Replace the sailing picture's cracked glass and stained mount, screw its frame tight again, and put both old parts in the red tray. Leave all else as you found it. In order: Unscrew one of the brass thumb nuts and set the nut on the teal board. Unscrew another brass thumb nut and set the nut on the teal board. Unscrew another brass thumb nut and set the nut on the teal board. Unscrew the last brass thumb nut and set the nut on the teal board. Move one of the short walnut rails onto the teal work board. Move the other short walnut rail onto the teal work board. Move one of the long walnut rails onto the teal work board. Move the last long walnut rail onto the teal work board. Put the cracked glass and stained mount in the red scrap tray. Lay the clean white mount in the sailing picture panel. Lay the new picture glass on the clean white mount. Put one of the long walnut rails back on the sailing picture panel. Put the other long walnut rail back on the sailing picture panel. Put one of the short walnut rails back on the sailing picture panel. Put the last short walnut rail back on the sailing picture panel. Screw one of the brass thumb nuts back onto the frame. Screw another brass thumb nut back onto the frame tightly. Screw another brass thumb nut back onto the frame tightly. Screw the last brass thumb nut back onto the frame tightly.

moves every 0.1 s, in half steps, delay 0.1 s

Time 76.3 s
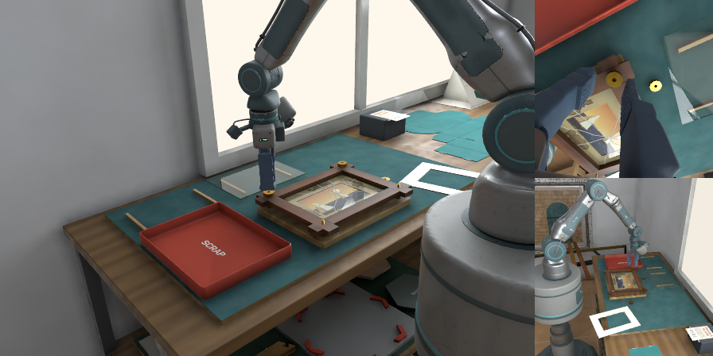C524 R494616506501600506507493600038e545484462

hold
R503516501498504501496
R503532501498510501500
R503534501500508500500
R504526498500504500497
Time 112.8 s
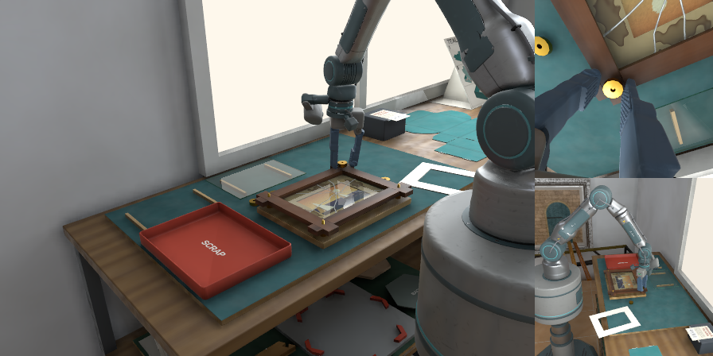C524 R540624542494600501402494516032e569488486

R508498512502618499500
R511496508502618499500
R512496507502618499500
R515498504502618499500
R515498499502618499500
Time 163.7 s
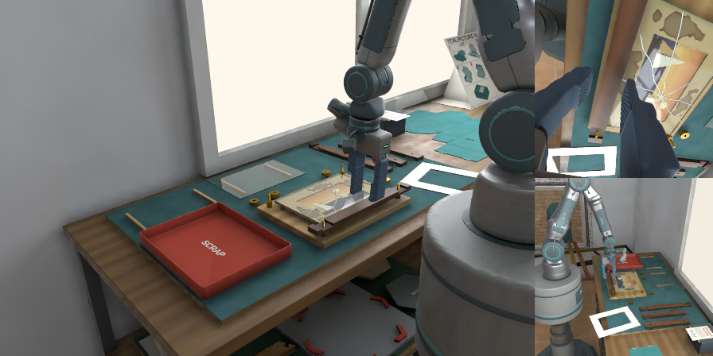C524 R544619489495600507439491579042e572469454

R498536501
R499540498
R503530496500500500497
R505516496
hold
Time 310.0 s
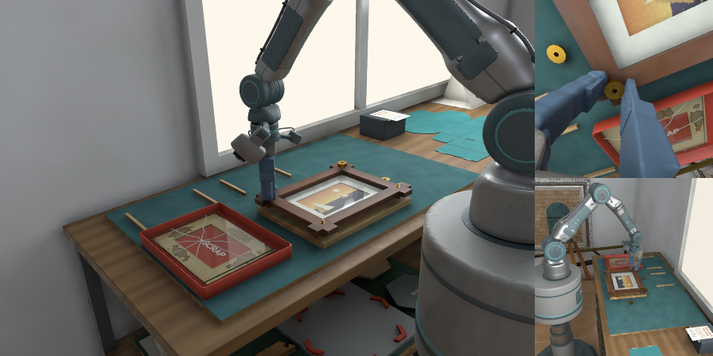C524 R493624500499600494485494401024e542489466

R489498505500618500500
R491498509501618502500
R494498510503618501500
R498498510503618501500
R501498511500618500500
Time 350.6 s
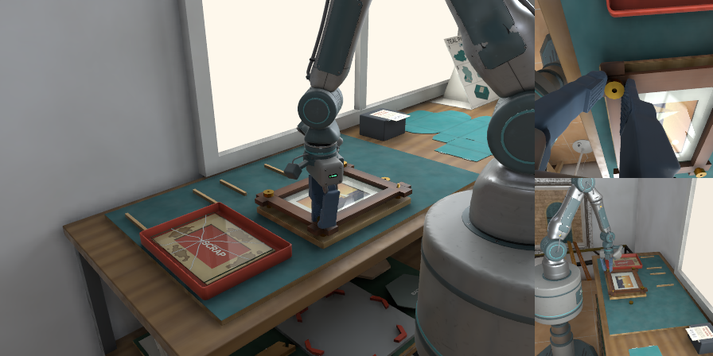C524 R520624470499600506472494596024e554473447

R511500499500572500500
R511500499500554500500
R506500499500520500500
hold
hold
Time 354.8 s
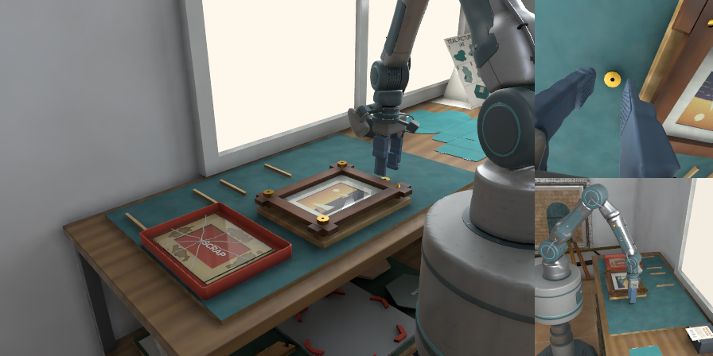C524 R568628534495600496421494439038e583484486

hold
R501516497500502500496
R504532498
R503534501
R502526499500500500497
R501514497
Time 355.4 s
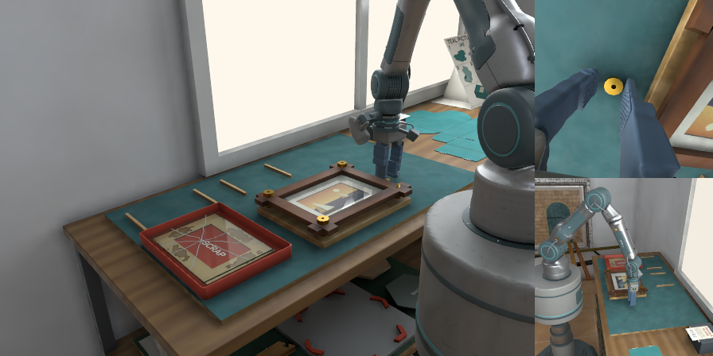C524 R569634534495600496420494440031e583488490

R501504497
hold
R502498499500500500497
hold
hold
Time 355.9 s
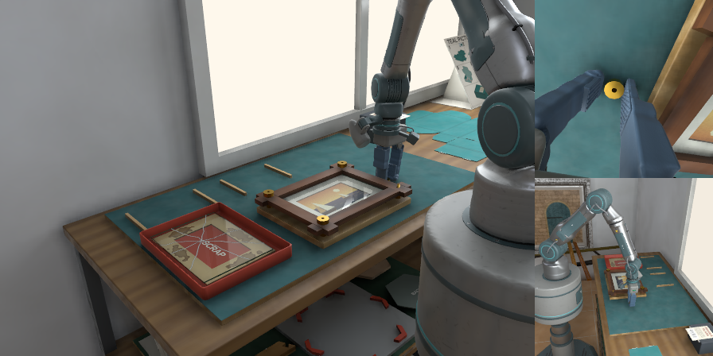C524 R569636534495600496420494440028e583489492

R499498498501500502489
hold
hold
hold
R501498497502500499492
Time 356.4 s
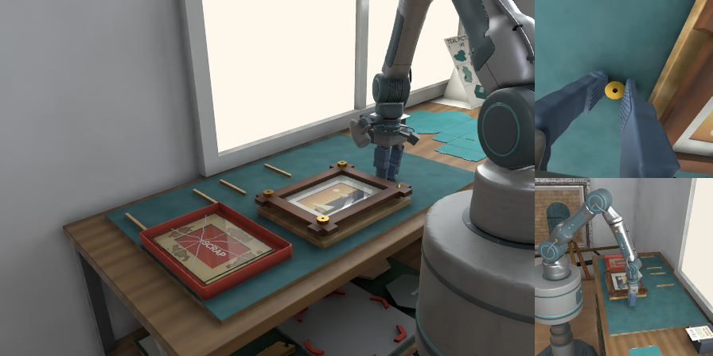C524 R569636534494600496420493440023e583489492

hold
hold
hold
R499486498
R499470498
R499448498
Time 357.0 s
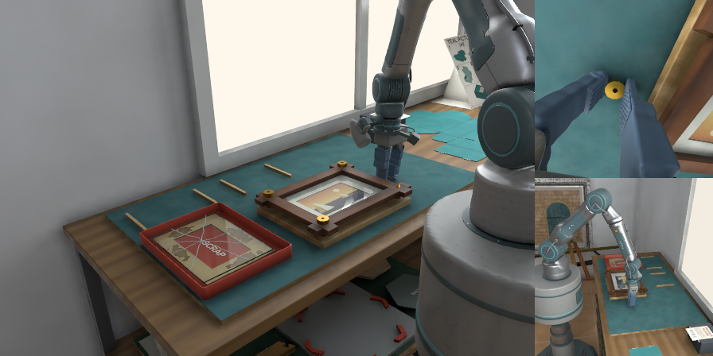C524 R569635534495600497420494440023e583488491

R498430496
R498422487497496499500
R495428471497486499500
R486454438498466501500
R480482406496450502500
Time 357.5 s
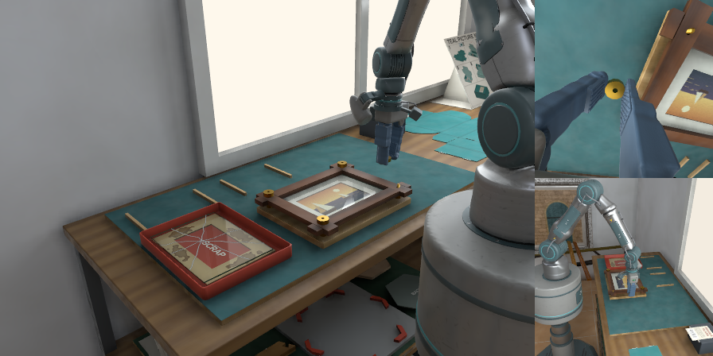C524 R569618532495600496423494436023e585478479

R476496394496444502500
R480500401496446502500
R485508425496460502500
R491516453498476501500
R496512478498488501500
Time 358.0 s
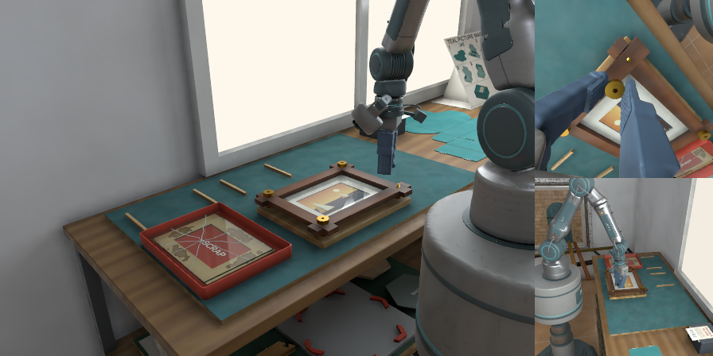C524 R564617507497600493459492409023e582472467

hold
hold
hold
R521502492
R540508486
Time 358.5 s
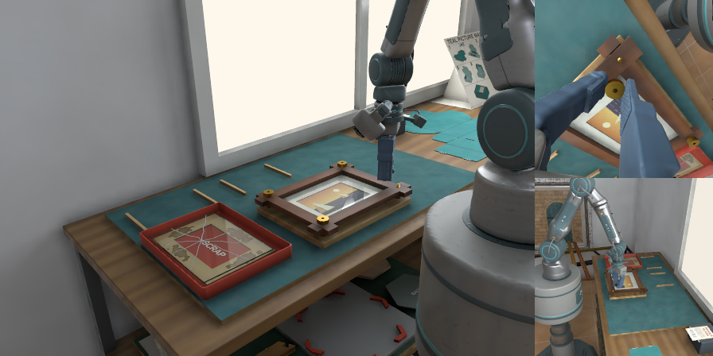C524 R563619505497600492464491407023e581472467

R539510484
R527510487
R513508494
R505508497
R501510497
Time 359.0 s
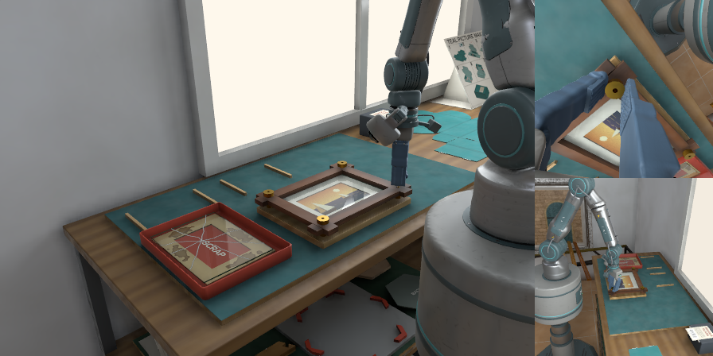C524 R571622502497600492464491407023e584472469

R501512497
hold
hold
hold
R496500500500550500500
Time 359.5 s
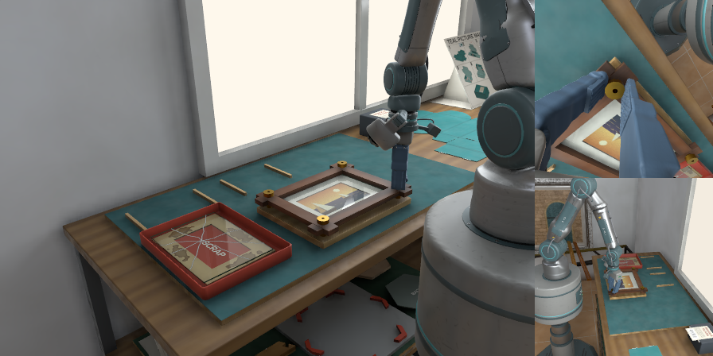C524 R571624502497600492464491407023e584473471

R491500504500598500500
R490500507502618499500
R493500508502620499500
R496500511502620499500
R498500510502618499500
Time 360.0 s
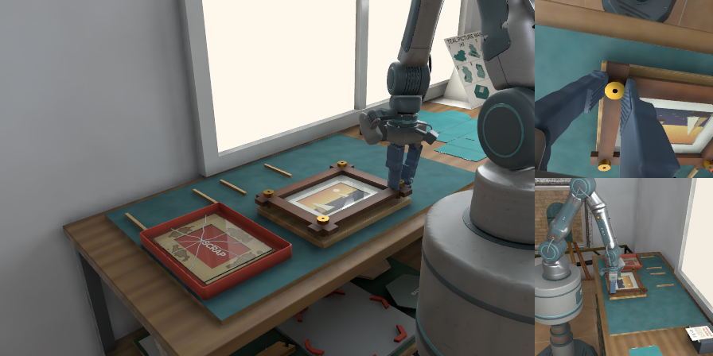C524 R569624504492600498404492472023e584473470

R501500511502614499500
R502500510500610500500
R504500509500606500500
R506500508499602498500
R507500506499600498500
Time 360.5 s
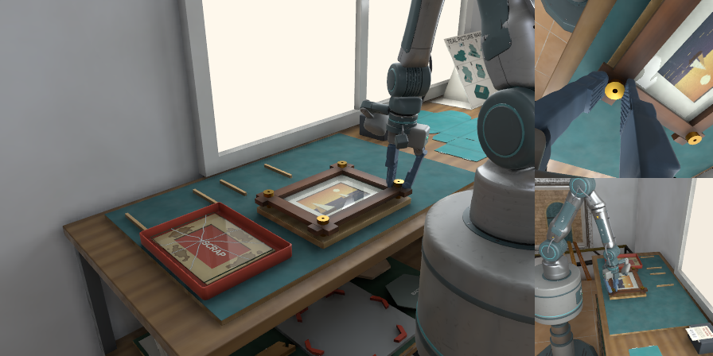C524 R569624507494600505427492568023e583473469

R509500505500598500500
R510498502500598500500
R512500501499602498500
R511500499499606498500
R512500497500612500500
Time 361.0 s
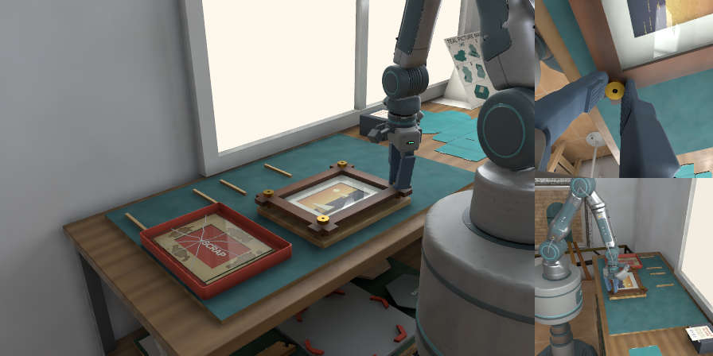C524 R572624508500600507502493600023e583473469

R511500495500614500510
R508498494500578500509
R505496497500532500500
hold
R503496501500496500500
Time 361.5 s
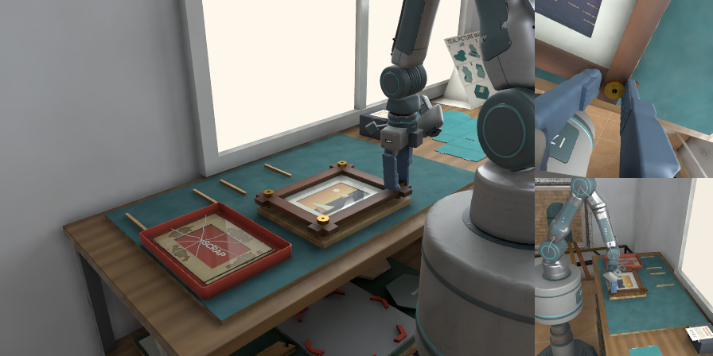C524 R574624507505600504571494570032e583473470

R499498503500460500500
R491498504500414500500
R486498504500390500500
R486498502500386500500
R486498498500388500500
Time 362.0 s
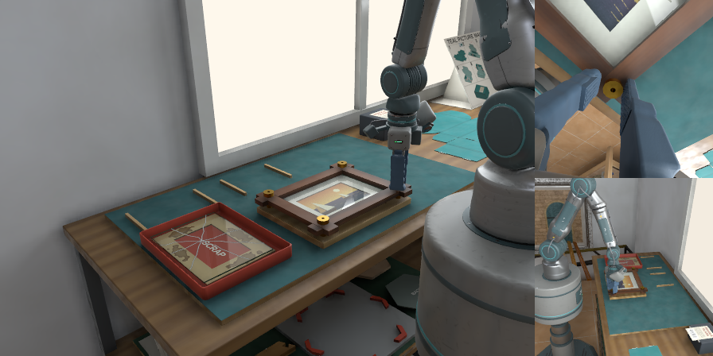C524 R573624509502600506526494596032e583473470

R487498495500392500500
R488498493499392503500
R490498489499392503500
R492498488500390500500
R493498486500386500500
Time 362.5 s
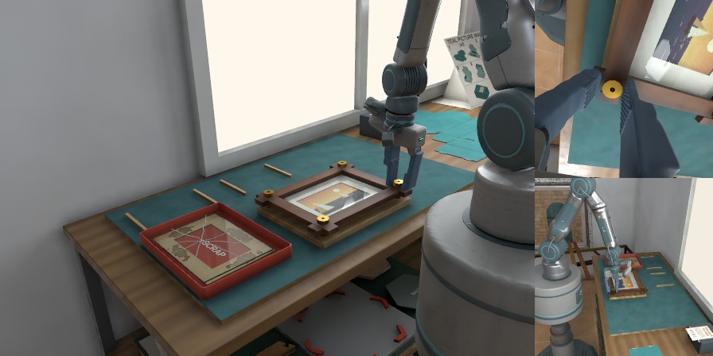C524 R569624508496600504431494572032e583473470

R495498485501384502500
R499498483499382503500
R501498484498382501500
R504498485500382500500
R508498485500382500500
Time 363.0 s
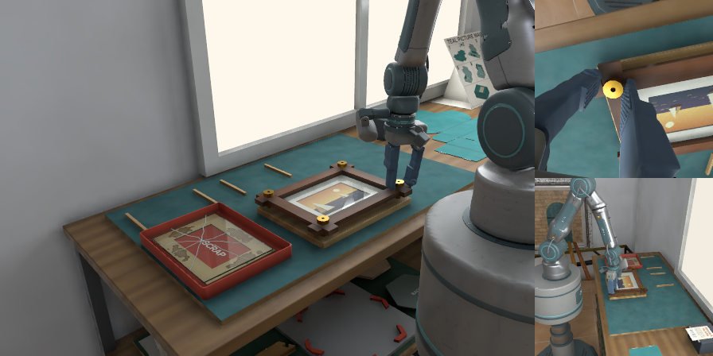C524 R568624504494600498408494462032e583473470

R511498486500382500500
R513498490500382500500
R514498493498382501500
R516498497498382501500
R515498499500384500500
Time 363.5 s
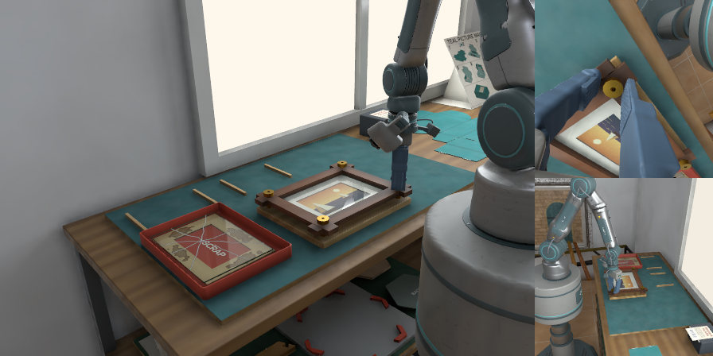C524 R571624501498600494482494402032e583473470

R514498502500384500500
R513498505500382500500
R513498509500382500500
R510498511500382500500
R506498513500384500500
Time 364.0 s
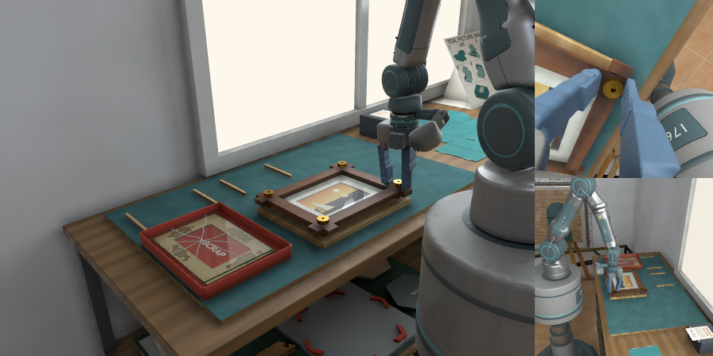C524 R575624503504600496580494440032e583473470

R502498513502384499500
R499498512502400499496
R497500504500446500500
R497500499500484500485
hold
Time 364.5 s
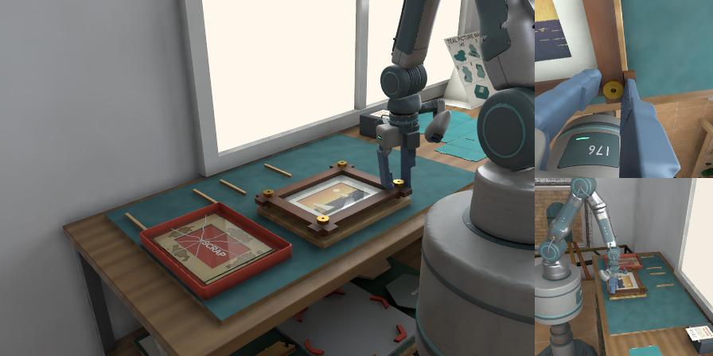C524 R575624506506600501597494525031e583473470

hold
hold
hold
R499498498500502500490
hold
hold
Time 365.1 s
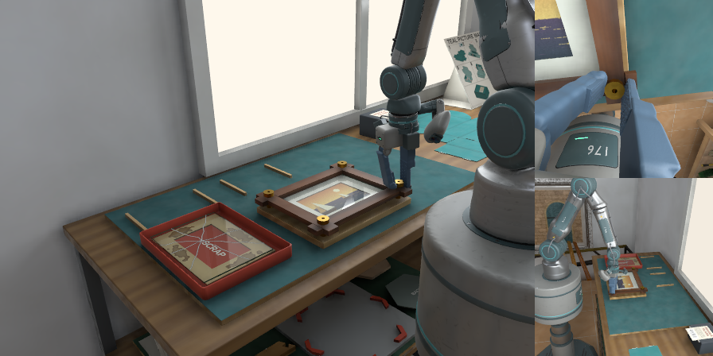C524 R575624506506600501597494525024e582473470

R501498493500548500500
R500498487502598499500
R498498486502616499500
R496498486500616500500
R494498487500618500500
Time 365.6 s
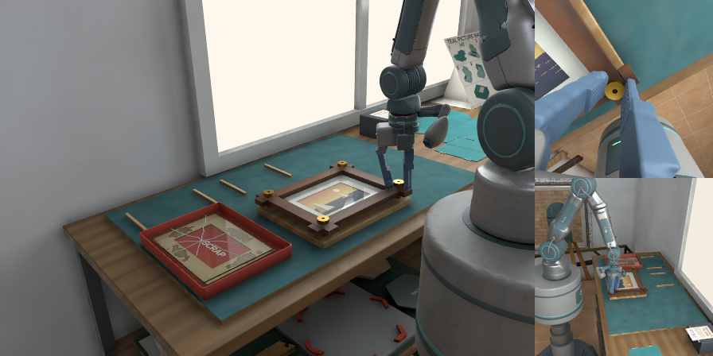C524 R575624504506600498595494469023e582473470

R490498489500618500500
R489498490500618500500
R488498493500618500500
R485498496500618500500
R487498500500616500500
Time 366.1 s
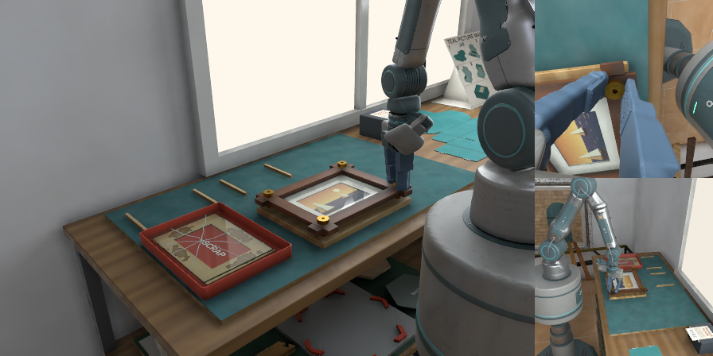C524 R572624502501600494514494401023e583473471

R486498502500616500500
R487498506500618500500
R490498507500618500500
R492498511502616499500
R494498512502616499500
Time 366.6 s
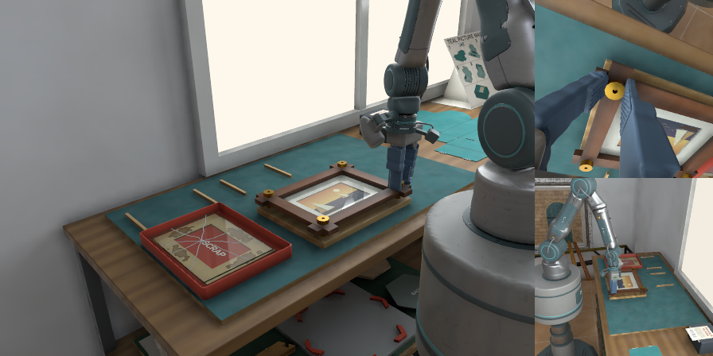C524 R569624503495600496418494444023e583473471

R497498512502618499500
R500498513502618499500
R503498512502616499500
R505498511502614499500
R509498509502610499500
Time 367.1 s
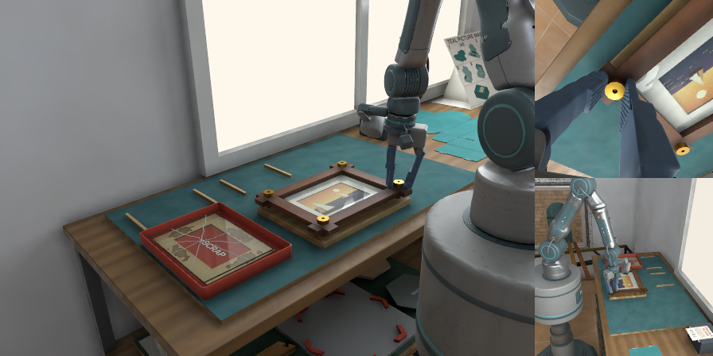C524 R569625506495600503412494548023e583473470

R510498506502608499500
R512498506502606499500
R512498503502606499500
R513498500502608499500
R513498498501610497500
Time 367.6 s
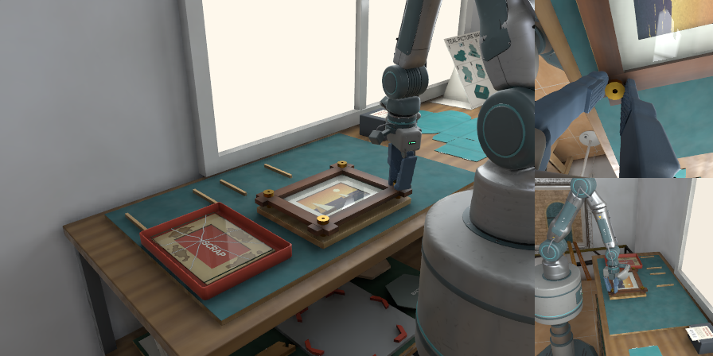C524 R571625508500600506495494600023e583473470

R513498494499612498500
R510498493499594498510
R507498497499550498509
hold
hold
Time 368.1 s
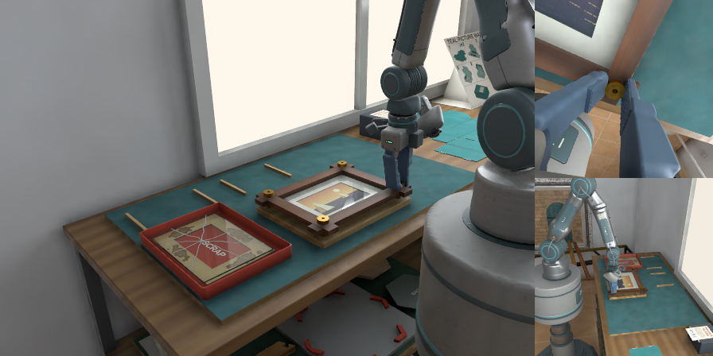C524 R574625507504600504571494571027e583473470

hold
R502496499
R501496502500478500500
R495498504500432500500
R488498503500396500500
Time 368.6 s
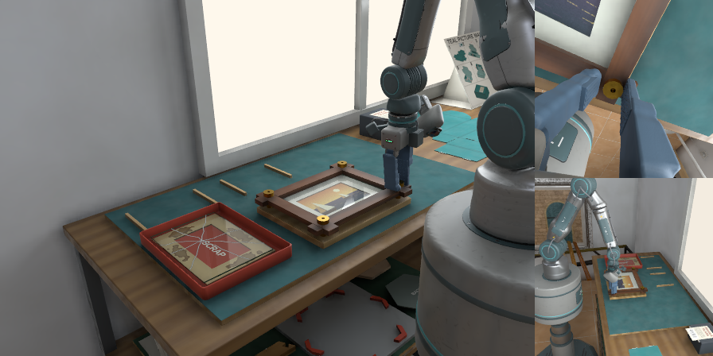C524 R574624508504600504566494575032e583473470

R486498502501386502500
R485498501501388502500
R488498497500390500500
R488498493500392500500
R489498490501392502500
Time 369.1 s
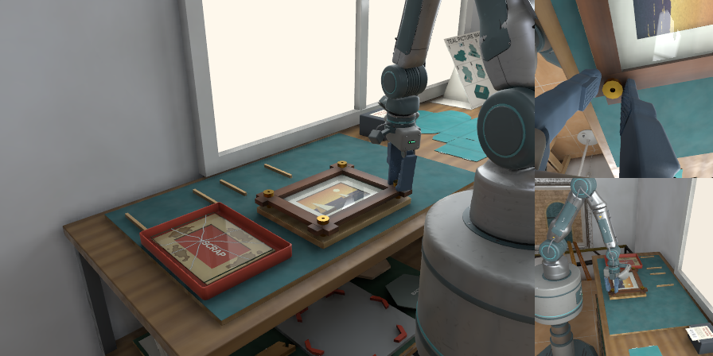C524 R571624509499600506472494596032e583473470

R490498489501392502500
R492498488500390500500
R493498486500384500500
R497498484498382501500
R500496482498382501500
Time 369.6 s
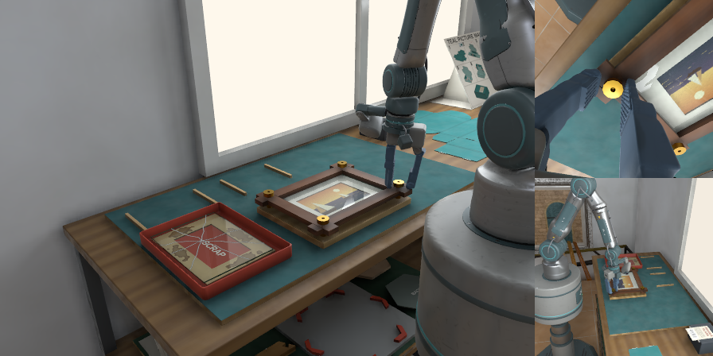C524 R568624506494600501401494514032e583473470

R503496483498382501500
R506498484501382502500
R511498486500382500500
R515498489500382500500
R514498493498382501500
